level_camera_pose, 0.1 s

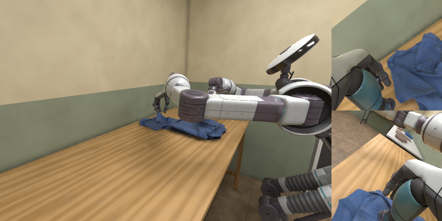R 304 298 1095, -9 99 -12, -57 -15 -81, 35, tips 21 30 153, 30 86 155, 6 86 154. L -27 291 1168, -1 100 -1, 83 0 -56, 29, tips 21 -33 153, 30 -82 155, 6 -82 154. Base. Camera 454, 0 24 97, 100 0 0
R576574524491599488443485419035t500500500i500500500m500500500 L493573542499600499583500444029t500500500i500500500m500500500 B500500500

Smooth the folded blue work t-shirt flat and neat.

R573576519493599490443487419035 L491577543499600500583500444029m500501500
